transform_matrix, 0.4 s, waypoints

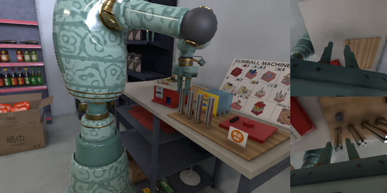R 335 -298 945, 0 0 -100, 5 -100 0, 36. L 507 339 1187, 0 0 -100, 95 -30 0, 30. Base. Camera -174 -877 1143, 45 84 -29, 88 -47 3
right matrix: 0.999 0.053 -0.001 0.335 0.053 -0.999 -0.001 -0.298 -0.001 0.001 -1.000 0.945; gripper: 0.036
left matrix: 0.297 0.955 -0.002 0.507 0.955 -0.297 0.001 0.339 0.001 -0.002 -1.000 1.187; gripper: 0.030
base: 0.000 0.000 0.000

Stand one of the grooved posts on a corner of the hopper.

right gripper: 0.000
left matrix: 0.299 0.954 -0.002 0.507 0.954 -0.299 0.001 0.339 0.000 -0.002 -1.000 1.187
